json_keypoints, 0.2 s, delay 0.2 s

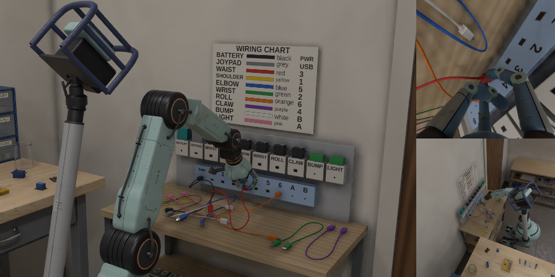R 591 -17 88, 57 -1 -82, 82 -7 57, 20, tips 0 28 101, 13 2 142, -13 3 142. Base. Camera -942 -800 652, 83 51 -22, 53 -85 1
{"arm": {"points": [523.3, -15.4, 187.2, 574.8, -15.7, 76.9, 608.0, -18.4, 99.8], "thumb": [0.0, 28.1, 100.8], "index": [12.7, 2.0, 141.5], "middle": [-13.4, 2.8, 142.1]}, "base": [0.0, 0.0, 0.000]}

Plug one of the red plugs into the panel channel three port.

{"arm": {"points": [531.2, -13.4, 182.9, 589.5, -14.1, 77.3, 610.6, -15.8, 92.1], "thumb": [0.0, 28.1, 100.7], "index": [-4.8, 0.6, 131.9], "middle": [4.6, 0.7, 132.7]}, "base": [0.1, 0.0, 0.000]}
